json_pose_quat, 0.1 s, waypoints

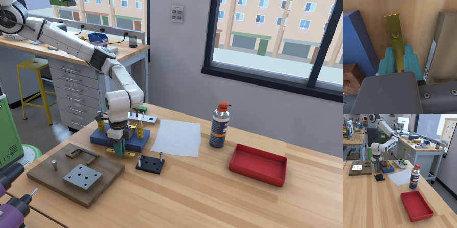R 824 -52 29, -1 -1 -100, 16 -99 0, 17. Base. Camera 1285 -685 667, -31 80 -51, 92 39 4
{"arm": {"position": [0.824, -0.052, 0.029], "rotation": [0.002, 0.997, 0.078, -0.005], "gripper": 0.017}, "base": [0.000, 0.000, 0.000]}

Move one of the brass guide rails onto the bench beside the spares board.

{"arm": {"position": [0.824, -0.052, 0.018], "rotation": [0.002, 0.997, 0.077, -0.005], "gripper": 0.009}, "base": [0.001, 0.000, 0.000]}
